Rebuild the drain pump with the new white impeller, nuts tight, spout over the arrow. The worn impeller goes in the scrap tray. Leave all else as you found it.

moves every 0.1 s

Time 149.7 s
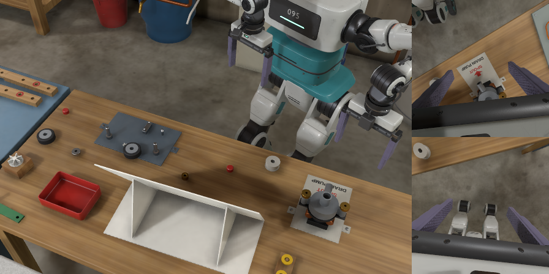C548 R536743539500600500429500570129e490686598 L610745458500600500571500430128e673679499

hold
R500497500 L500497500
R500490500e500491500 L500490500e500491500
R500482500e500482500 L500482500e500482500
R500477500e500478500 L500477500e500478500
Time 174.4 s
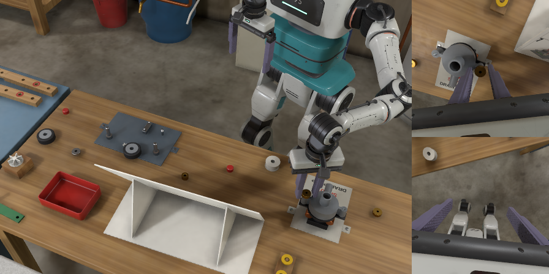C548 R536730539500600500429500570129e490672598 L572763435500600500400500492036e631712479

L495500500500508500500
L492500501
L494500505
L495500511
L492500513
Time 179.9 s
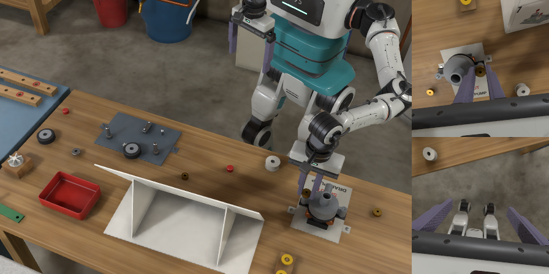C548 R536730539500600500429500570129e490672598 L572762435500600500408500539024e631711478

L500500500500468500500e501498500
L500500500500453500500
L500500500500447500500
L500500500500446500500
L500500500500446500500
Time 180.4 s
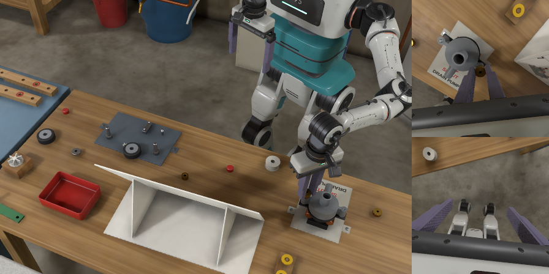C548 R536730539500600500429500570129e490672598 L572762435500600500408500461024e630712479

L500500500500446500500
L500500500500446500500
L500500500500446500500e500501500
L500500500500446500500
L500500500500446500500
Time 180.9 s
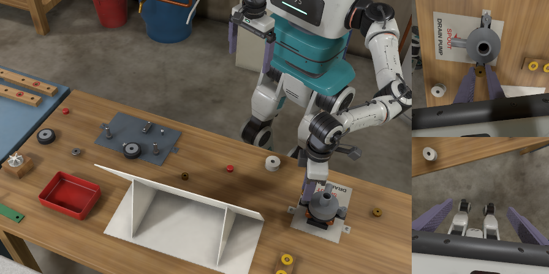C548 R536730539500600500429500570129e490672598 L572762435500600500497500400024e630713479

L500500500500446500500
L499500500500446500500
L499500500500446500500
L500500500500445500500
L500500500500445500500e499501500
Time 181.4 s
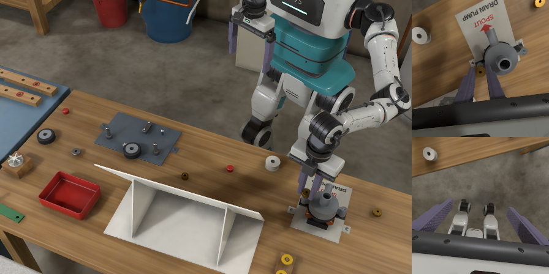C548 R536729539500600500429500570129e490672598 L572762435500600500585500448024e628716479

L500500500500446500500
L500500499500446500500
L500499500500446500500
L500499500500446500500
L500499500500446500500e500500500
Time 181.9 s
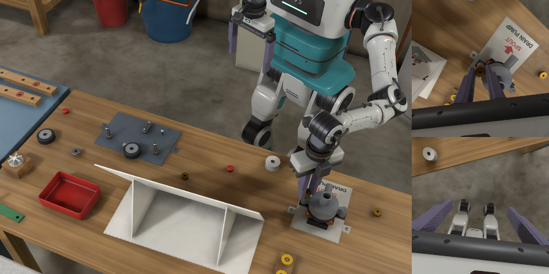C548 R536730539500600500429500570129e490672598 L572762435500600500589500547024e627718480

L500499500500446500500e502496499
L500498500500446500500
L500499500500446500500e500500500
L500499500500446500500e502497499
L500498500500446500500
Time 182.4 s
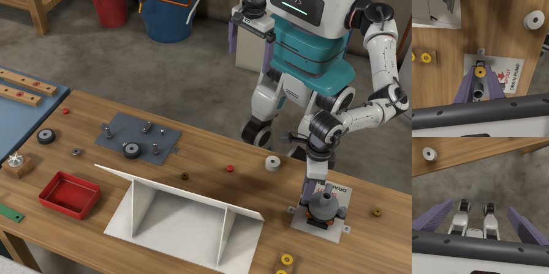C548 R536730539500600500429500570129e490672598 L572761434500600500505500600024e627717480

L500499500500450500500
L500500500500469500500
L500500500499489500500
hold
hold
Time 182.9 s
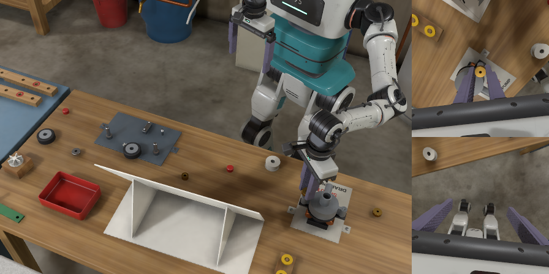C548 R536729539500600500429500570129e490672598 L572761435500600499467500594024e627718480

L498497501500501500500
L495495502500504500500
L489495505500513500500
L483498507500524500500
L481500508500536500500
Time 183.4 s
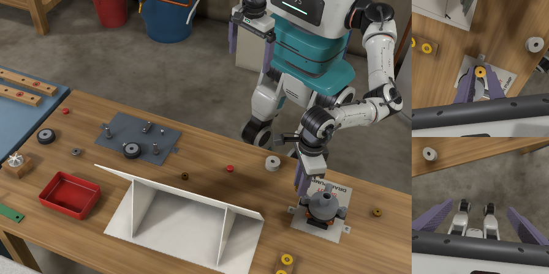C548 R536730539500600500429500570129e490672598 L566760437500600500494500600024e624717480

L482502507500545500500
L484508506500549500500
L486514506500549500500e495498500
L489521505500549500500
L492525503500549500500
